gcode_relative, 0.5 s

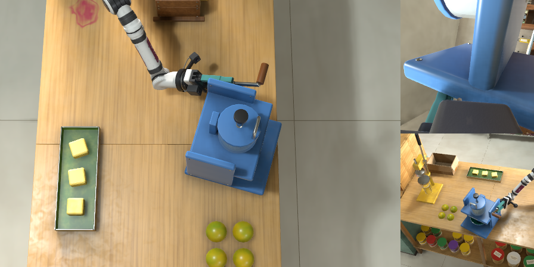R -23 688 197, -46 77 45, -22 39 -89, 29. Camera 487 1089 1954, -19 -20 -96, -71 71 -1

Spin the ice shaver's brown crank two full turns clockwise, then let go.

G91 G1 X0.3 Y-1.5 Z1.9 A-13.6 B-7.4 C1.0 S29.0
